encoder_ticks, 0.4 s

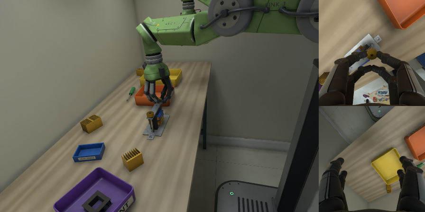R joints 36 -22 94 43 115 154 22, 408 -431 229, 0 0 -100, 55 84 0, 126, tips 18 -74 147, 18 74 147, -18 74 147, -18 -74 147. L joints -29 -14 92 8 35 -111 115, 448 -1 92, -6 4 -100, -64 -77 0, 17, tips 19 16 146, 18 -17 146, -18 -5 141, -18 5 142. Torso joints 773. Base. Camera 212 621 435, 32 -81 -49, -95 -31 -11
2452,1803,3114,2536,3353,3802,2301,126,18,-74,147,18,74,147,-18,74,147,-18,-74,147,1721,1892,3097,2142,2448,790,3354,17,19,16,146,18,-17,146,-18,-5,141,-18,5,142,773,0,0,2048

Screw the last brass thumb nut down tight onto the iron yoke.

2452,1804,3113,2536,3353,3802,2301,126,18,-74,147,18,74,147,-18,74,147,-18,-74,147,1719,1880,3040,2248,2419,778,2739,3,19,-10,132,18,21,125,-18,19,126,-18,-20,126,773,0,0,2048
